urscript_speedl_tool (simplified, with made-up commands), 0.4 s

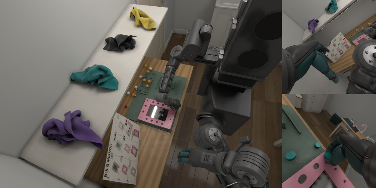R 141 1193 623, 0 100 0, 100 0 6, 19, tips 14 30 124, 24 64 126, 6 63 125, -10 40 65. L 140 675 120, 0 100 0, 93 0 -36, 96, tips 15 12 123, 21 -106 124, 4 -106 125, -13 -107 122. Base. Camera 1250, -9 84 54, 99 11 0

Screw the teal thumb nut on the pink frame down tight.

right: speedl(in_tool([0.001, -0.001, 0.002, 0.01, -0.01, 2.01]), a=5)
right: rq_move(248)
right: set_thumb([0.004, 0.016, -0.005])
right: set_index([-0.001, -0.008, -0.003])
right: set_middle([0.000, -0.004, -0.002])
right: set_ring([0.000, 0.000, -0.009])
left: speedl(in_tool([0.000, 0.000, 0.000, 0.00, 0.00, 0.00]), a=5)
left: rq_move(0)
left: set_thumb([0.000, 0.000, 0.000])
left: set_index([0.000, 0.000, 0.000])
left: set_middle([0.000, 0.000, 0.000])
left: set_ring([0.000, 0.000, 0.000])
set_base([0.000, 0.000, 0.000])
